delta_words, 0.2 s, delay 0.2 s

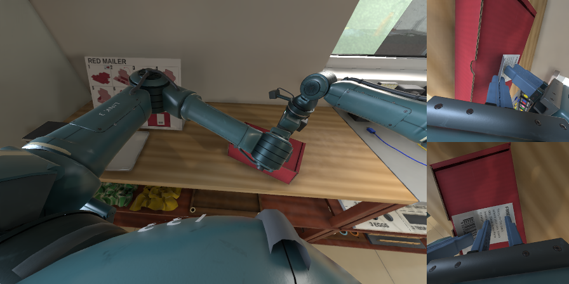R 222 359 372, -18 98 12, 53 0 85, 28. L 199 352 312, 41 67 62, 37 -74 56, 0. Base. Head 21 46. Camera 447, 0 72 70, 100 0 0

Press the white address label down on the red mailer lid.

R right 1 down 7 near 1 tipaway 0 close 1 L up 1 tipaway 0 close 1 B500500500
